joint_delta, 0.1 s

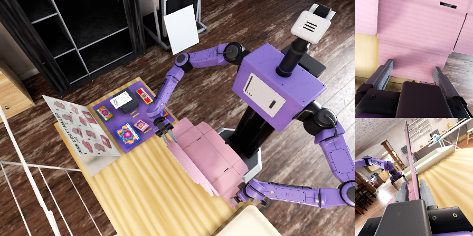R joints 45 50 112 76 11 -71 -74, 547 -144 948, 15 99 5, 92 -12 -37, 29. L joints 82 67 67 116 -83 -69 -20, 407 253 816, 0 -14 -99, -100 -2 0, 94. Torso joints 788. Base. Camera 820 219 2000, -32 -38 -87, -79 62 2

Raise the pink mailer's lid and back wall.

R502497499498499505502500 L495499499496491509496501 B500500500
